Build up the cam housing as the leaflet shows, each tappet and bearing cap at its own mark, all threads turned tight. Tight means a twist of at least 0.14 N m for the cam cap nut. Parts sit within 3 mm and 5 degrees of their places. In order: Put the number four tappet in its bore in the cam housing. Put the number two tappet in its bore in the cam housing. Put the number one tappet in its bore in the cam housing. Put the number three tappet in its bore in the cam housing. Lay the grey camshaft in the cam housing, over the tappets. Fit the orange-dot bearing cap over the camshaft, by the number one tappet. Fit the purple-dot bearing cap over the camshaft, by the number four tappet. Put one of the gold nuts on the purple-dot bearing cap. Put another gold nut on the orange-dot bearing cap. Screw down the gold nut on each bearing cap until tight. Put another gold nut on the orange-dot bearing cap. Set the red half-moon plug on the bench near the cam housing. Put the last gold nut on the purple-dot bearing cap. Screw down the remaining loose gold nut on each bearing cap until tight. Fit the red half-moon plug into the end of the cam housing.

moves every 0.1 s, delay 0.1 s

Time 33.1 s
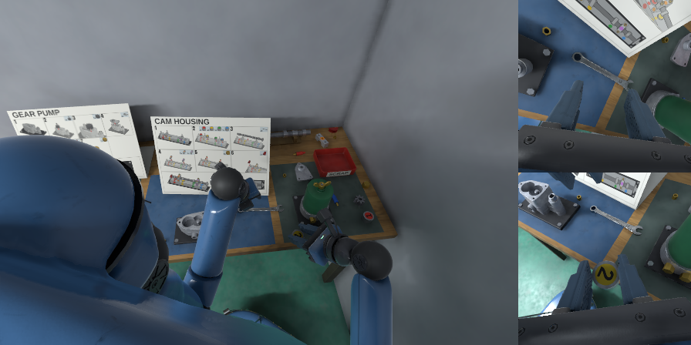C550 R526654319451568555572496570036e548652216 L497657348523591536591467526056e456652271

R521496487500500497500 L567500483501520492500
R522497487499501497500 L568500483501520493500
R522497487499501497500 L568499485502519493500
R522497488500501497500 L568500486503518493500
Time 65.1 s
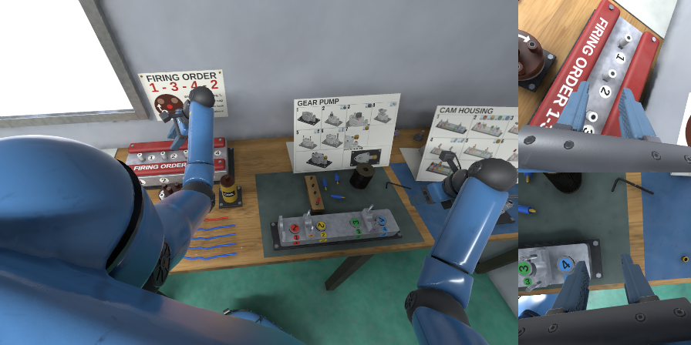C550 R622650344500595532598495517044e584628265 L417646406438578498465475591041e457628332

B516470507
B518467508
B520464509
B522461510
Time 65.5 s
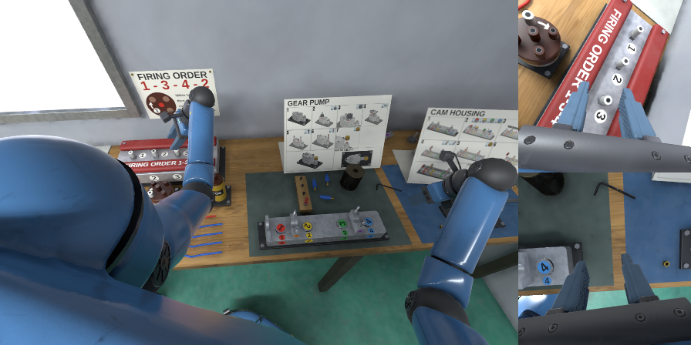C550 R623650344500595532598495517044e585628265 L417646406438578498465475591041e458628332

B523458510
B524455511
B526452512
B528450513
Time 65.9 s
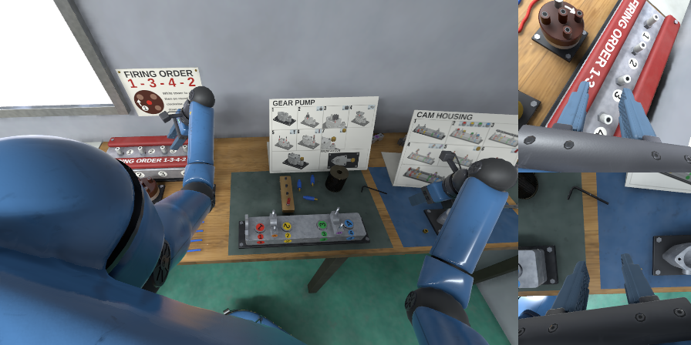C550 R622650344500595532598495517044e586628265 L417647406438578498465475591041e458628332

B529448513
B530446513
B531444514
B532442515
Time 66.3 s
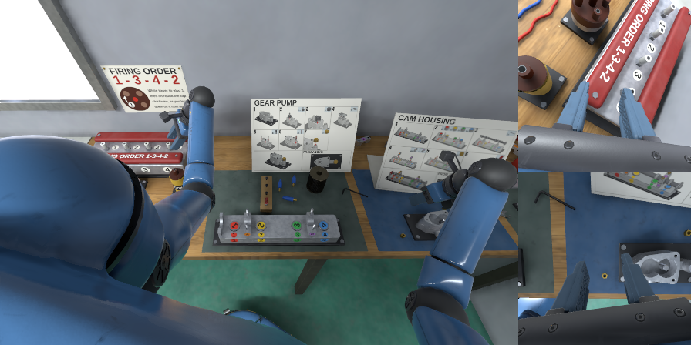C550 R622650344500595532598495517044e586628265 L417646406438578498465475591041e458628332

B532441515
B533439515
B534438515
B535437515
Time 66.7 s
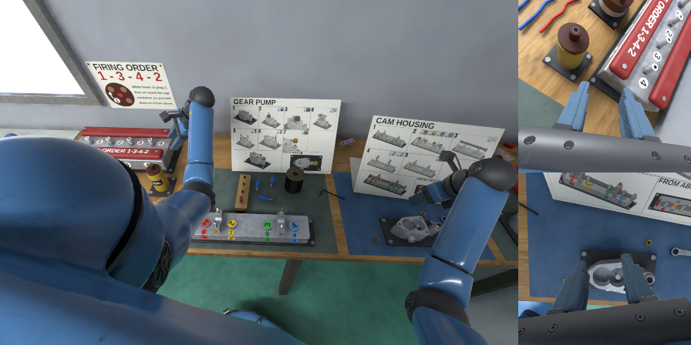C550 R622650344500595532598495517044e586628266 L417646406438578498465475591041e459628332

B535437516
B535437516
B536436516
B536435516
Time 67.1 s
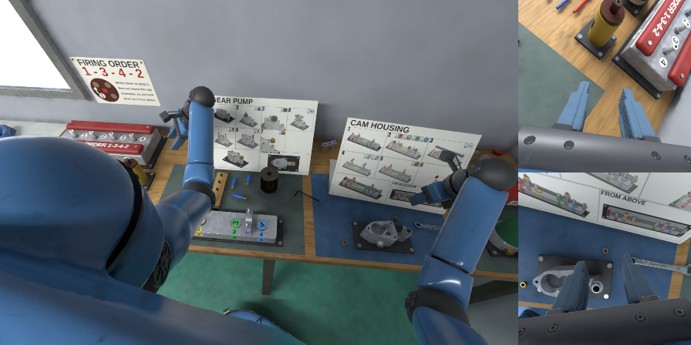C550 R622650344499595532598495517044e586628265 L417646406438578498465475591041e458628332

B536435516
B536436516
B535437516
B534438516
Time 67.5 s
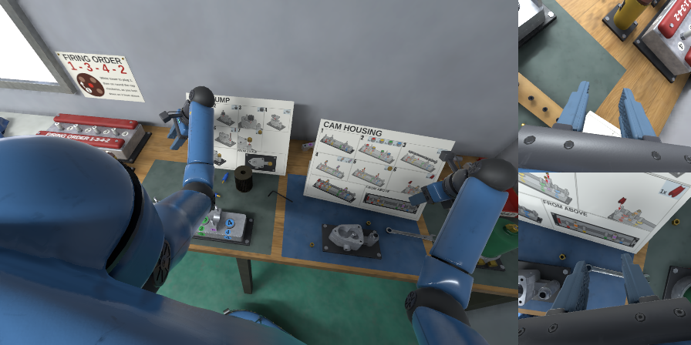C550 R622650344499595532598495517044e586628266 L417646406438578498465475590041e458628332

B534438515
B534439515
B533440515
B532442515
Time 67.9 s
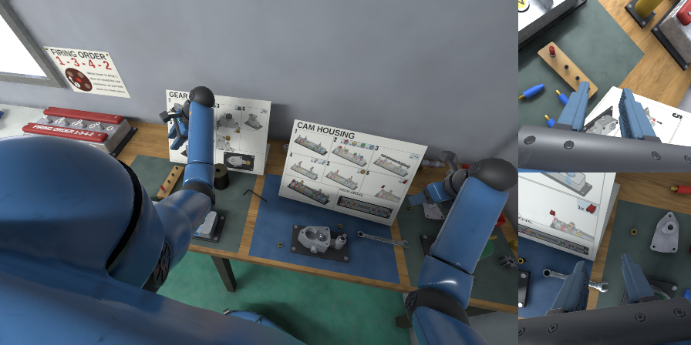C550 R622650344499595532598495517044e586628266 L417646406438578498465475590041e458628332

B531444514
B530446513
B529448513
B528450513
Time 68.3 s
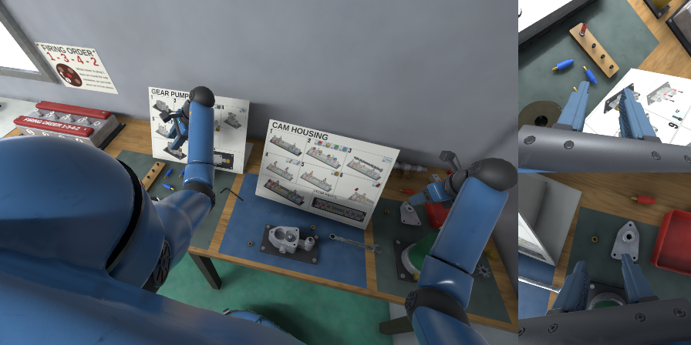C550 R622650344499595532598495517044e585628265 L417646406438578498465475591041e457628332

B526452512
B524455511
B523458510
B522460510
